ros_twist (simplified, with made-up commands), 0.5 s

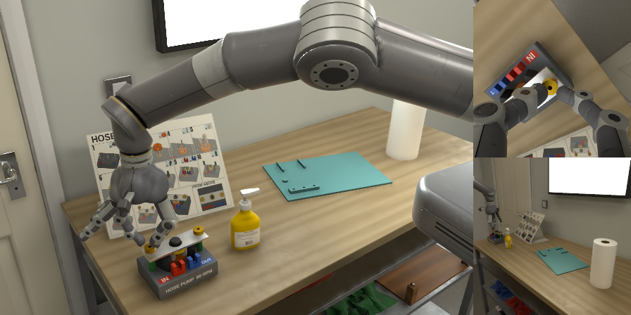R 457 560 960, 0 0 -100, 58 81 0, 10, tips 0 -18 176, 30 125 157, 0 16 178, -30 125 156. Base. Camera -307 716 1535, 80 -38 -46, -44 -90 -1

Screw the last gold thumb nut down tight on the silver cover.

twist: {linear: {x: -0.007, y: 0.000, z: 0.002}, angular: {x: 0.01, y: 0.00, z: 1.95}}
gripper: {position: 0.011}
thumb: {thumb_x: 0.000, thumb_y: 0.000, thumb_z: 0.000}
index: {index_x: 0.000, index_y: 0.000, index_z: 0.000}
middle: {middle_x: 0.000, middle_y: 0.000, middle_z: 0.000}
ring: {ring_x: 0.000, ring_y: 0.000, ring_z: 0.000}
cmd_vel: {linear: {x: 0.000, y: 0.000}, angular: {z: 0.000}}
